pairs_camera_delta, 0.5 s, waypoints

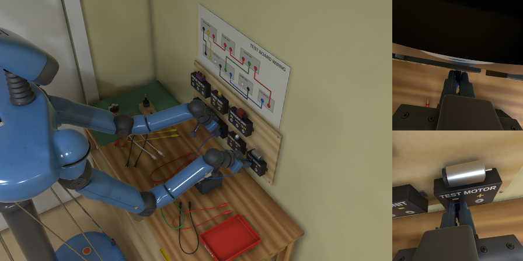R 217 141 1754, 67 15 73, 54 57 -62, 10. L 94 10 1897, 41 46 78, 54 57 -62, 10. Base. Camera 1437, 0 -73 -68

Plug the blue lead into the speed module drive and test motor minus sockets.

R: position x=+0 y=+1 z=+1 rotation rx=-0.1 ry=+0.0 rz=+0.1 grip=+15 | L: position x=-1 y=+0 z=+0 rotation rx=+0.1 ry=-0.5 rz=+0.3 grip=+15 | base forward=-1 left=+0 turn_left=+0.0
